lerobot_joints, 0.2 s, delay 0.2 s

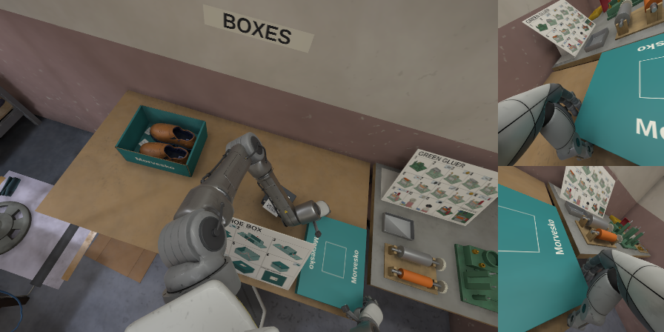R joints 30 45 -77 105 1 -62 88, 542 -180 32, 0 0 -100, 100 2 0, 72, tips 11 5 134, 24 96 136, 6 91 136, -11 91 131. L joints 46 48 -93 98 7 -54 101, 596 199 33, 0 0 -100, -100 -1 0, 62, tips 12 -13 134, 25 -91 135, 6 -90 135, -11 -91 131. Torso joints 870. Base. Camera 118 141 1062, 27 37 -89, 89 -45 9
{"right_j1.pos": 30.3, "right_j2.pos": 45.5, "right_j3.pos": -77.3, "right_j4.pos": 105.0, "right_j5.pos": 0.7, "right_j6.pos": -61.8, "right_j7.pos": 88.2, "right_grip.pos": 70, "right_thumb_x.pos": 11.1, "right_thumb_y.pos": 5.0, "right_thumb_z.pos": 134.3, "right_index_x.pos": 24.5, "right_index_y.pos": 96.2, "right_index_z.pos": 135.9, "right_middle_x.pos": 6.1, "right_middle_y.pos": 91.0, "right_middle_z.pos": 135.7, "right_ring_x.pos": -11.4, "right_ring_y.pos": 90.7, "right_ring_z.pos": 131.3, "left_j1.pos": 45.7, "left_j2.pos": 47.7, "left_j3.pos": -92.6, "left_j4.pos": 97.8, "left_j5.pos": 6.8, "left_j6.pos": -53.8, "left_j7.pos": 100.7, "left_grip.pos": 59, "left_thumb_x.pos": 12.4, "left_thumb_y.pos": -12.8, "left_thumb_z.pos": 133.5, "left_index_x.pos": 24.8, "left_index_y.pos": -91.4, "left_index_z.pos": 135.4, "left_middle_x.pos": 6.3, "left_middle_y.pos": -89.7, "left_middle_z.pos": 135.0, "left_ring_x.pos": -11.2, "left_ring_y.pos": -91.4, "left_ring_z.pos": 131.4, "t1.pos": 869.6, "forward.pos": 0.0, "left.pos": 0.0, "turn_left.pos": 0.0}

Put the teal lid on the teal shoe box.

{"right_j1.pos": 30.3, "right_j2.pos": 45.5, "right_j3.pos": -77.3, "right_j4.pos": 105.0, "right_j5.pos": 0.7, "right_j6.pos": -61.8, "right_j7.pos": 88.2, "right_grip.pos": 60, "right_thumb_x.pos": 11.7, "right_thumb_y.pos": 8.7, "right_thumb_z.pos": 134.3, "right_index_x.pos": 24.4, "right_index_y.pos": 92.4, "right_index_z.pos": 135.9, "right_middle_x.pos": 6.1, "right_middle_y.pos": 82.0, "right_middle_z.pos": 135.8, "right_ring_x.pos": -11.4, "right_ring_y.pos": 82.6, "right_ring_z.pos": 131.3, "left_j1.pos": 45.7, "left_j2.pos": 47.8, "left_j3.pos": -92.6, "left_j4.pos": 97.8, "left_j5.pos": 6.7, "left_j6.pos": -53.8, "left_j7.pos": 100.7, "left_grip.pos": 58, "left_thumb_x.pos": 12.3, "left_thumb_y.pos": -11.2, "left_thumb_z.pos": 133.5, "left_index_x.pos": 24.8, "left_index_y.pos": -92.3, "left_index_z.pos": 135.4, "left_middle_x.pos": 6.3, "left_middle_y.pos": -81.7, "left_middle_z.pos": 135.0, "left_ring_x.pos": -11.2, "left_ring_y.pos": -83.4, "left_ring_z.pos": 131.4, "t1.pos": 869.6, "forward.pos": 0.0, "left.pos": 0.0, "turn_left.pos": 0.0}
